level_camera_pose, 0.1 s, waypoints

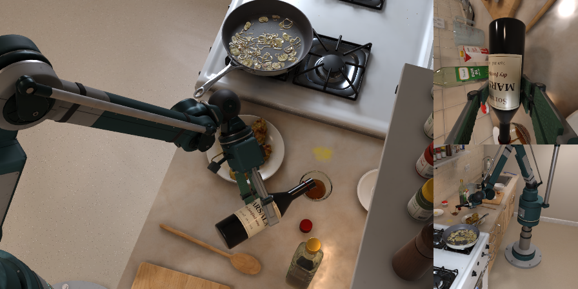R 99 1370 512, 34 61 -71, -31 79 53, 72. Camera 2349, -2 89 46, 100 2 0
R525842378534561429469579553072

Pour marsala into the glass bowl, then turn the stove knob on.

R525842378535562429469579553063
